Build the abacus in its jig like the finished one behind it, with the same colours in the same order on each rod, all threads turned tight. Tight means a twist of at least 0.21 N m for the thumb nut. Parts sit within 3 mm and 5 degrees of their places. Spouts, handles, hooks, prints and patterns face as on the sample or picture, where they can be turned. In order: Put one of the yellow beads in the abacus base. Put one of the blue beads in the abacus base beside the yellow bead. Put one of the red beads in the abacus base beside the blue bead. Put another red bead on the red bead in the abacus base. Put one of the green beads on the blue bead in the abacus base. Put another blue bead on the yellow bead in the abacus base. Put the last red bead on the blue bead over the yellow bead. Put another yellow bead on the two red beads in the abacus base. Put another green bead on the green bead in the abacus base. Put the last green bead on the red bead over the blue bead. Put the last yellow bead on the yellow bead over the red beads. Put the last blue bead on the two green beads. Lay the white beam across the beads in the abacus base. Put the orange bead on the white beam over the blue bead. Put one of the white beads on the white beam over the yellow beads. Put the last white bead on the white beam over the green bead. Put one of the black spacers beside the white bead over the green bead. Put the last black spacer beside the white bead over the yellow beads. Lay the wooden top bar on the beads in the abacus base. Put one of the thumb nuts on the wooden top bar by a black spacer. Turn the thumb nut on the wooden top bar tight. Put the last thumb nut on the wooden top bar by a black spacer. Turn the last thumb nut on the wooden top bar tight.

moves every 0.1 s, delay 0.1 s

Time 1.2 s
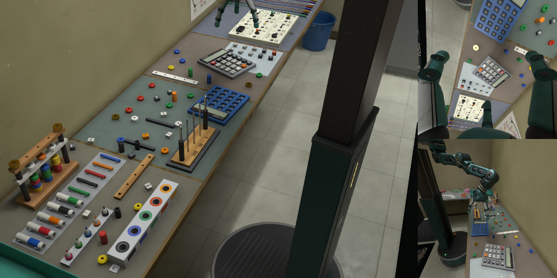C539 R525677648500600500415500553148t500416653i573542653m427542653e528599597

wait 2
R498501501500498500500
R494504502500495501500
R491507503500492502500
R488508503501490502500
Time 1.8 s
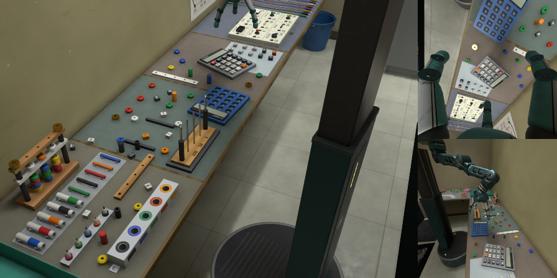C539 R523679649499600500412499548148t500416653i573542653m427542653e527604596

R486510503501487501500e494521492
R484511502501484501500e492529490
R483512499501482502500e493537489
R483511497501481502500e493536487
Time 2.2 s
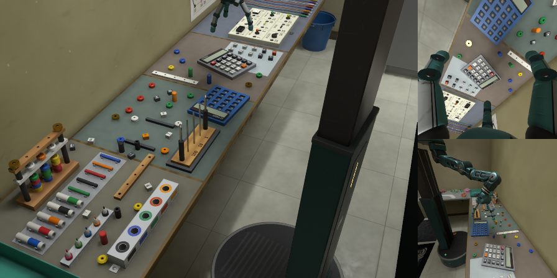C539 R517683649496600501404496528148t500416653i573542653m427542653e524614593

R484512494501481501500
R486511491501481500500
R488509488501481499500
R491508486500482498500
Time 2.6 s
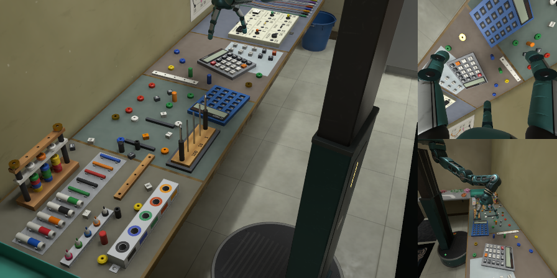C539 R511687646496600500400496501148t500416653i573542653m427542653e522629585

R493506485500484498500
R495504485500486499500
R497503485500488499500
R498503487500490498500
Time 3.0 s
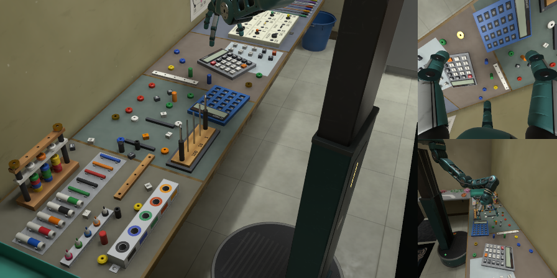C539 R509689640498600500402498480148t500416653i573542653m427542653e522640578

R499502491500493498500
R500501494500496499500
hold
hold
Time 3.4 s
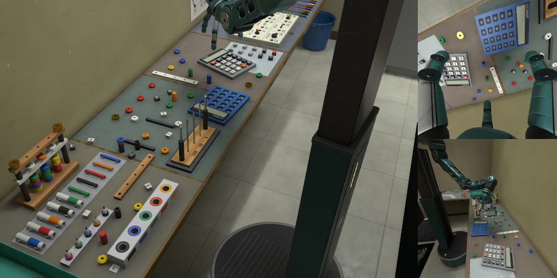C539 R509690637500600500404500473148t500416653i573542653m427542653e522644574

hold
R495502492500495500500t500504500i496498500m504498500
R490504483500490500500t500510500i492495500m508495500
R485506473500485500500t500512500i490494500m510494500
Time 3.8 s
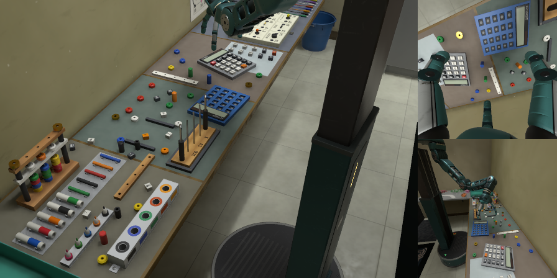C539 R507691634500600500406500467143t500420653i569540653m431540653e522647571

R482505467500482500500t500510500i491495500m509495500
R480506463500481500500t500507500i491495500m509495500
R479505461500481500500t500505500i491495500m509495500
R479505459500481501500t500505500i491495500m509495500
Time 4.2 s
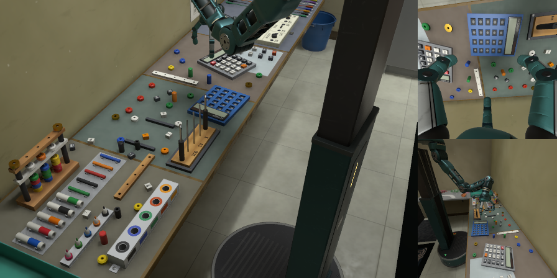C539 R500693619500600500418500443118t500431653i558533653m442533653e521657559

R478505458500481501500t500506500i491495500m509495500
R478505456500481501500t500507500i491495500m509495500
R477504454499481500500t500508500i490494500m510494500
R477503453499481500500t500508500i490494500m510494500
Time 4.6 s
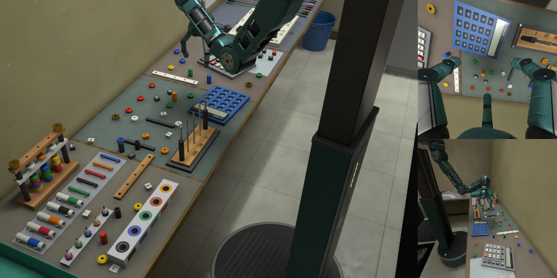C539 R491694601499600501436500423097t500439653i547527653m453527653e522664545

R476503453500481501500t500508500i490494500m510494500
R476504451500481501500t500508500i490494500m510494500
R475504450499481501500t500508500i489494500m511494500
R475503450499482501500t500509500i489494500m511494500
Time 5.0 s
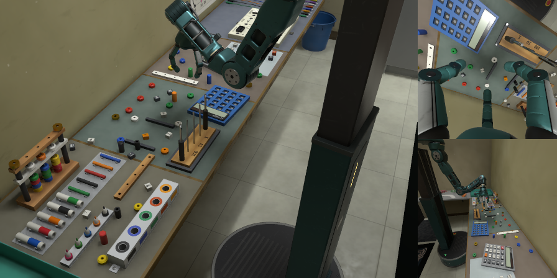C539 R481696581498600500459500409072t500449653i535520653m465520653e524669533

R476503450500483501500t500512500i489494500m511494500
R476503449500483501500t500512500i495497500m505497500
R476503449500484502500t500513500i495497500m505497500
R477504449499485501500t500513500i496498500m504498500
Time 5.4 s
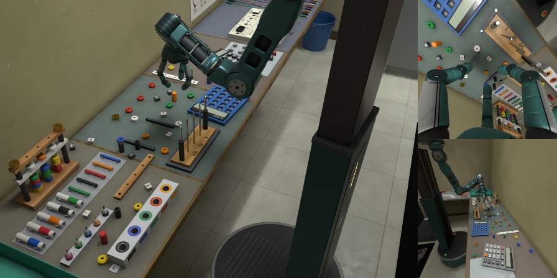C539 R471697560497600501482500402049t500463653i526515653m474515653e525670524

R478504449500486501500t500503499i494496498m506496498
R478504449500487501500t500511496i484491493m516491493
R478505449500487501500t500502499i499499499m501499499
R479506448499488501500t500510498i492496497m508496497
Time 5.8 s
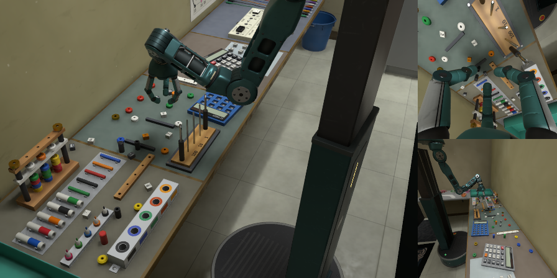C539 R462699539496600501501501400025t500474650i515509649m485509649e524670517

R480506449499490500500t500497502i508504503m492504503
R484504457499493500500t500499501
R488502466500495500500t500497502i507504503m493504503
R493501481500497501500
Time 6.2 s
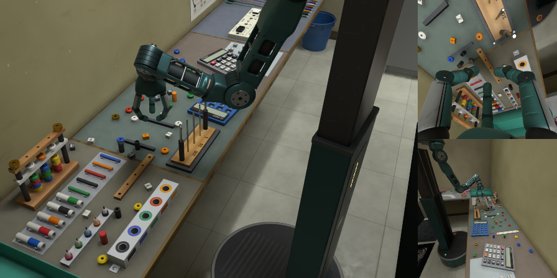C539 R456701521496600500513501401035t500473652i522513652m478513652e520669511

hold
hold
hold
hold
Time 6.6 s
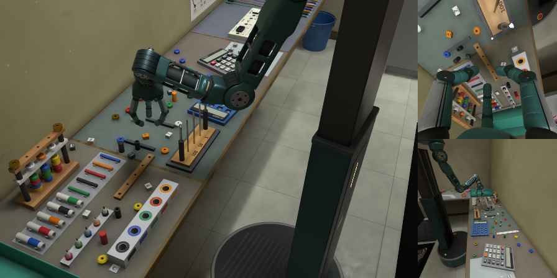C539 R455701519495600500514501401037t500473653i523513653m477513653e520669510

hold
R499506489500498500500
R497513478500496500500
R496521465500494500500
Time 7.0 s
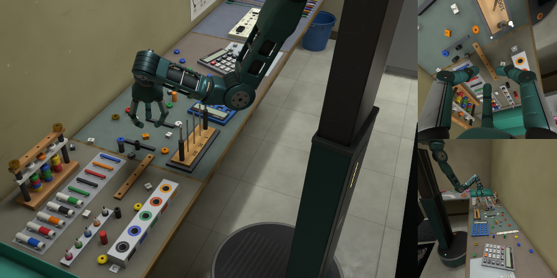C539 R454703515495600500517501401037t500473653i523513653m477513653e521669509

R494526457500492500500
R494528452500491500500
R493528452500491500500
R493529453500492500500
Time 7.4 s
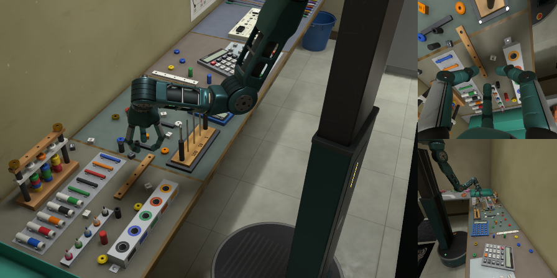C539 R452714496496600500528501404037t500473653i523513653m477513653e520668503

R493530453500492500500
R494531455500492500500
R495532458499492500500
R496532469499495500500
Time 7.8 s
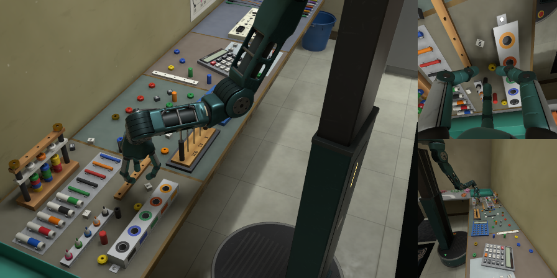C539 R450727478496600500539501408037t500473653i523513653m477513653e516664494

R498528481499497500500
R499517493
hold
R500500501
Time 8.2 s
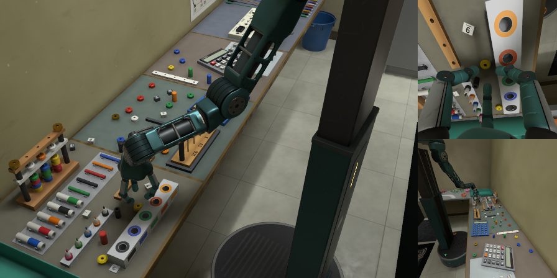C539 R449735473497600499541501409037t500473653i523513653m477513653e513662491

hold
hold
hold
R500501501501496500500
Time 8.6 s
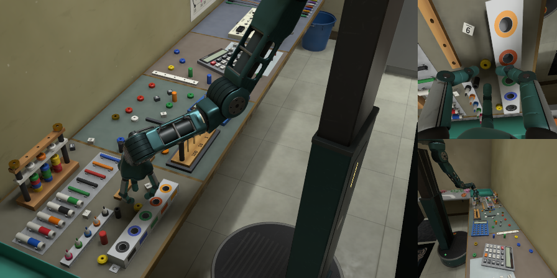C539 R449735473496600499541501409037t500473653i523513653m477513653e513662491

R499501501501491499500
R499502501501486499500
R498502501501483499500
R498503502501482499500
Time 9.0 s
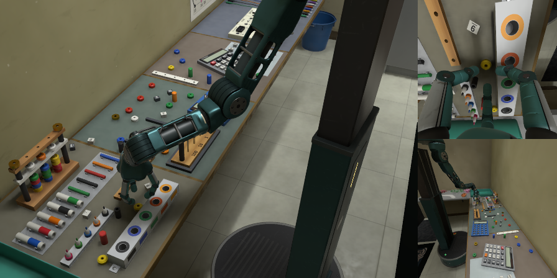C539 R449736473498600500557501418037t500473653i523513653m477513653e515663492

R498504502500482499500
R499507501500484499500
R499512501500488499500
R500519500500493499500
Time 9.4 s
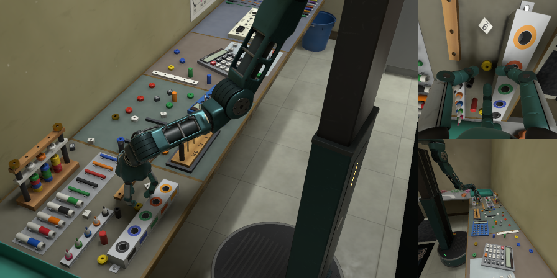C539 R448739474500600500573501432037t500473653i523513653m477513653e516664494

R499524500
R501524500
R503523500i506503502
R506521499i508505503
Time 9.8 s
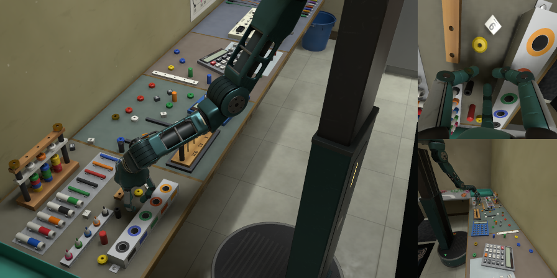C539 R446745474500600501576500435030t500473653i514508649m477513653e512661492

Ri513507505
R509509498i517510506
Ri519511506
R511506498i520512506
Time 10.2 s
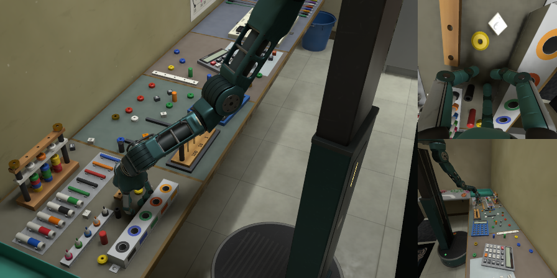C539 R445747474501600500576499435030t500473653i513508650m477513653e511661492

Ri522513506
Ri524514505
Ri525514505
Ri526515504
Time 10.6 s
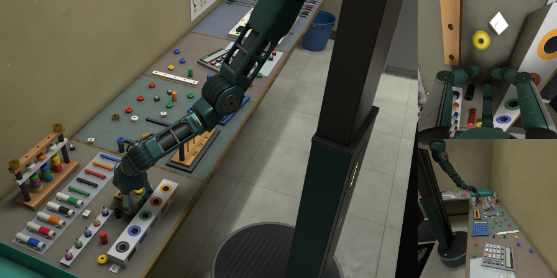C539 R445747474501600500576499435032t500473653i516509651m477513653e510660491

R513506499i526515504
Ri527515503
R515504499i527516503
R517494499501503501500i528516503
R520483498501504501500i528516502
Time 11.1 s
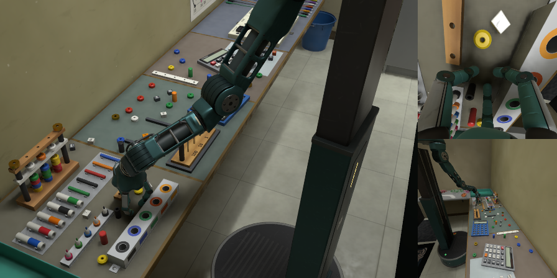C539 R445747474500600500576500435034t500473653i519511652m477513653e512662492

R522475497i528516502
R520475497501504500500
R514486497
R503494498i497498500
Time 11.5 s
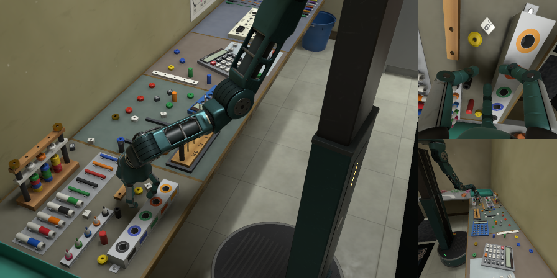C539 R451737473500600501574501433051t500473653i542524654m477513653e519666495

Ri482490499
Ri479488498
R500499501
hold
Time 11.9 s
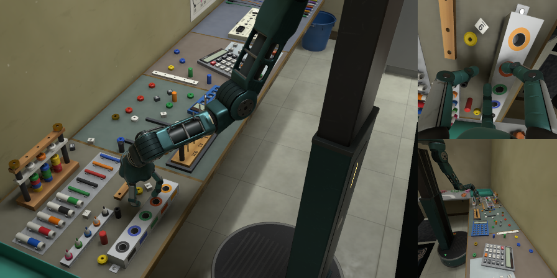C539 R451737473500600501574501433041t500473653i528516653m477513653e519666495

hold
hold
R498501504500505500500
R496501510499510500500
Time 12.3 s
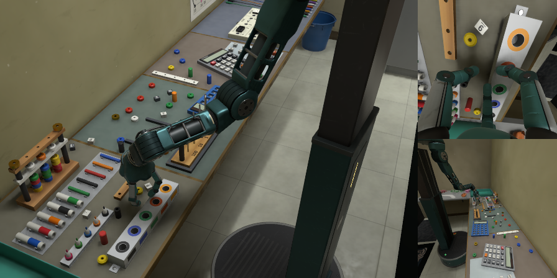C539 R451737473500600501573501432038t500473653i524514653m477513653e519666495

R495500516499516500500
R495500519500519500500
R494500520500520500500
R494500520500520500500
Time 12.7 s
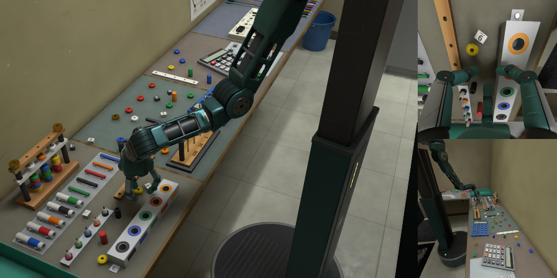C539 R449737480500600500556500417038t500473653i524514653m477513653e515664496

R494500521500521500500
R494500520500520500500
R496501517500517500500
R497500513500513500500
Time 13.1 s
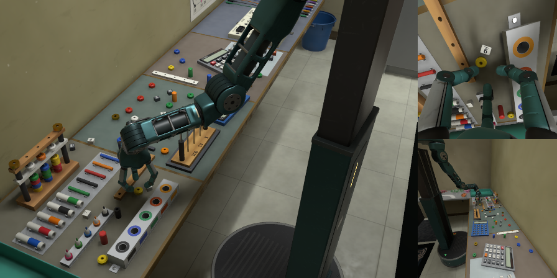C539 R446737488500600500530500405038t500473653i524514653m477513653e510662497

R498500507500507500500
R499500503500503500500
hold
hold
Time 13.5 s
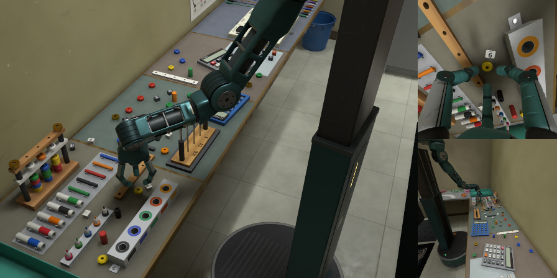C539 R446737491500600500521500402038t500473653i524514653m477513653e508661497

hold
R500508500
R500517500501499499500
R500521500
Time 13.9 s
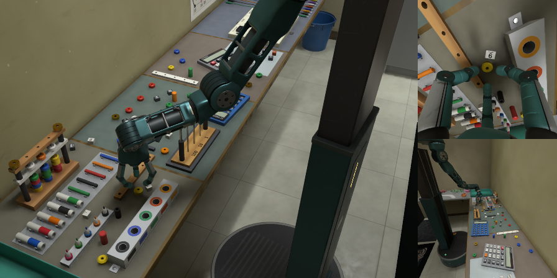C539 R446740491500600500521500402038t500473653i524514653m477513653e507660497

R500520500
R500518500
R500515500
R500509500
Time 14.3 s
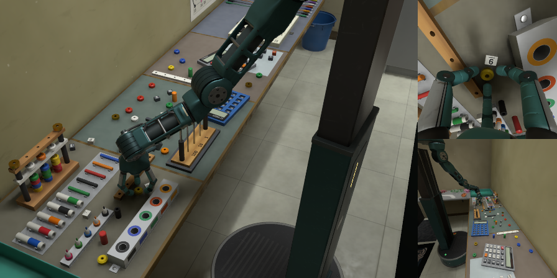C539 R446748491501600501522500402038t500473653i524514653m477513653e501655494

hold
hold
hold
Rt500504500i497498500m503498500
Rt500506500i495497500m505497500
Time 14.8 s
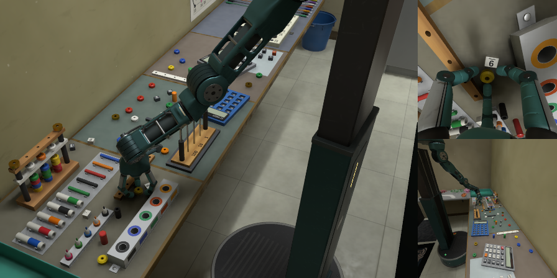C539 R446749491500600501522500402037t500473653i524514653m477513653e499653494

Rt500506500
Rt500506500i495497500m505497500
Rt500502499i499499499m501499499
Rt500506498i493496497m507496497
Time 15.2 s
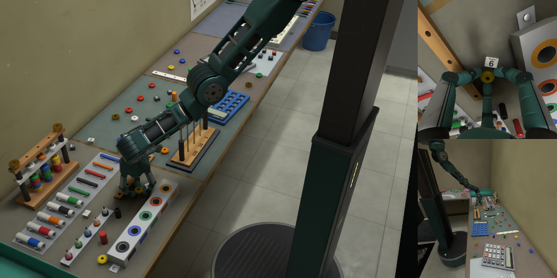C539 R446749491501600501522500402025t500480653i519511653m482511653e499654494

Rt500509496i489494495m512493494
Rt500510496i488493495m513493494
Ri489494495
Rt500509496
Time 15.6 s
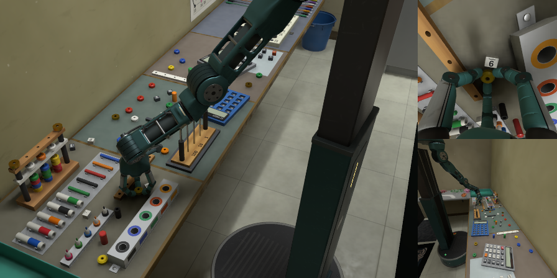C539 R446749491501600501522500402022t500481652i517510652m483510652e499654494

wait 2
R499488500
R500475501
R503465507
R507460512t500510495i488493494m513492493
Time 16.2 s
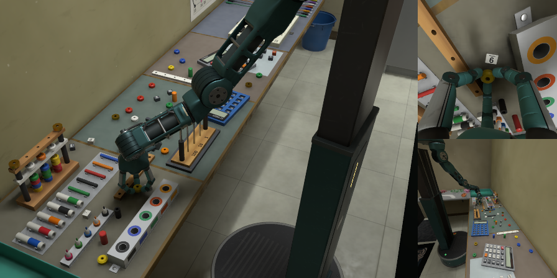C539 R445742491500600501522500402022t500481652i517510652m483510652e507660497

R512461522500501500500t500512494i486492492m515491492
R517465533500502499500t500513494i485491492m516490491
R520470541
R521472544501502499500m517490491
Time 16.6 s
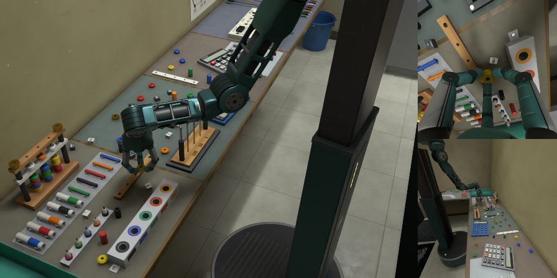C539 R451727501500600500520500402022t500482652i517510652m483510652e518668505

R522474545
R522474545502502499500
R523475543502502499500
R525477543502502499500
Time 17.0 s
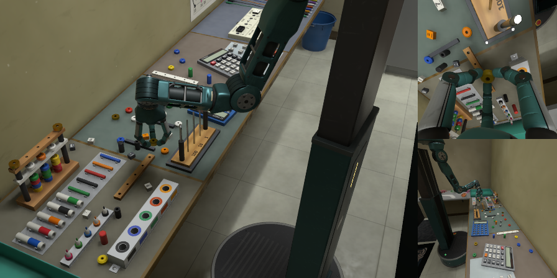C539 R459716519501600502518501402022t500482652i517510652m483510652e527671512

R529480542502502499500
R533483540502502499500
R537486538501502500500
R539488537501502500500
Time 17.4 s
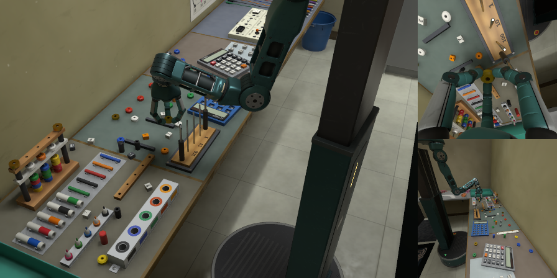C539 R472708536502600503515503401022t500482652i517510652m483510652e537674516

R539490537501502499500
R539493536502502499500
R533501530
R525509523501501500500
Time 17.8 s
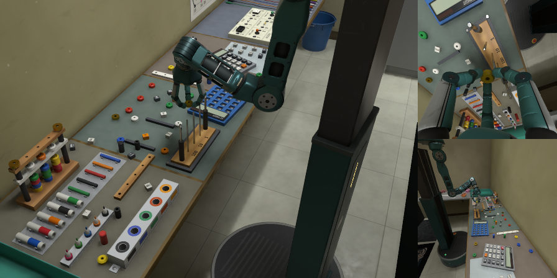C539 R488705552502600504512504401022t500482652i517510652m483510652e548675517

R514510513t500512494m516490491
R506506505t500508496i490494495m511493494
hold
Rm511493494
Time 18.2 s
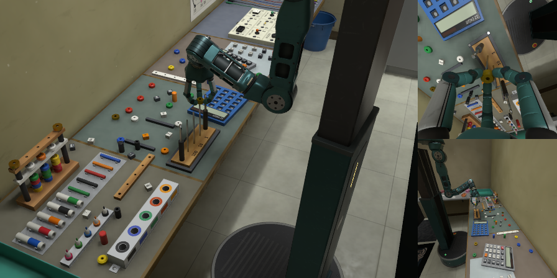C539 R493708556502600505512504401022t500481652i517510652m483510652e551675516

Rt500509496m511493494
hold
hold
R499505501500501500500
R499510501500501499500
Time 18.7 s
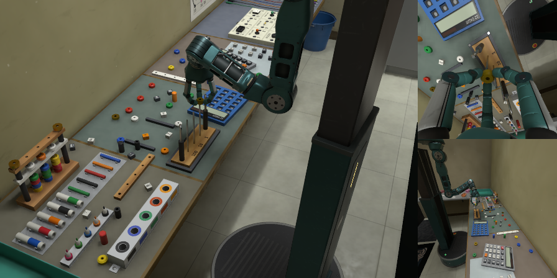C539 R493708556502600505512505401022t500481652i517510652m483510652e551675516

R499514501
R499516501
R500525500
R501535500
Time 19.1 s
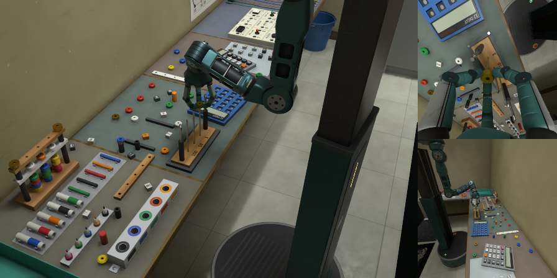C539 R492714557503600505511504401022t500481652i517510652m483510652e553675515

R501541500
R500541500t500510496i488493494m513492493
R500534500t500512495i486492493m515491492
R500524500t500513494i484491492m516490491
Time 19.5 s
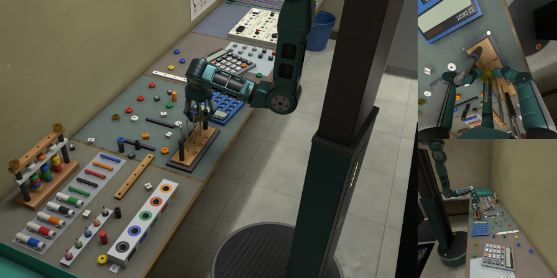C539 R492730557503600505511504401022t500481652i517510652m483510652e555675515

R500512500m516490491
R500504500t500508496i490494495m511492494
Rm511492494
Rm511492494
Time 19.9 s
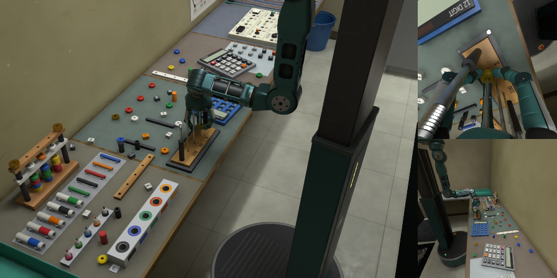C539 R492735557503600505511504401022t500481652i517510652m483510652e555675514

Rt500507498i492496497m509494496
Rt500502499i497498499m503498499
Rt500499500i501500500m499500500
Rm499501500
